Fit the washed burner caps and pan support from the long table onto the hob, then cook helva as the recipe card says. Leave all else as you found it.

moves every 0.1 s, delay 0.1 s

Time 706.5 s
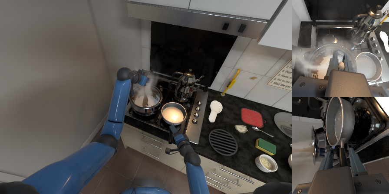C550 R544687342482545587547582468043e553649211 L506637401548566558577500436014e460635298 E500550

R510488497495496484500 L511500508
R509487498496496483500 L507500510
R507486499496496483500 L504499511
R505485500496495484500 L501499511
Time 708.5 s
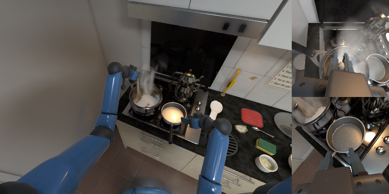C550 R560668350460572557589515543043e556655247 L492637408548566558577500436014e454633302 E500550

R508498505499484492500 L515500471
R508500505499484491500 L522500472
R509501505500484491500 L528500477
R509501505500484492500 L532500482
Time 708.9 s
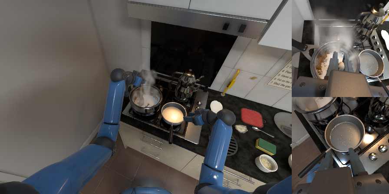C550 R564668353457577546577504564043e560654258 L501637396548566558577500436014e457638295 E500550

R509502505499485492500 L534500489
R509504505499485492500 L534500496
R509505505499484491500 L531499504
R508505505500485492500 L526499510
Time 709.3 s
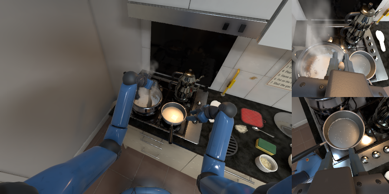C550 R568670355457583535559497581043e564651267 L515637394548566558577500436014e464637294 E500550

R505503504500491495500 L515499508
hold
hold
hold
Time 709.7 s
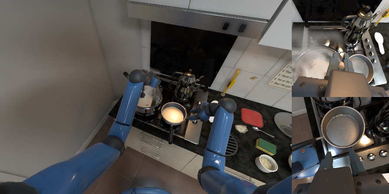C550 R569671356458585531552494585043e565650269 L519637396548566558577500436014e466636296 E500550

L499499499
hold
R502501499
R502502499
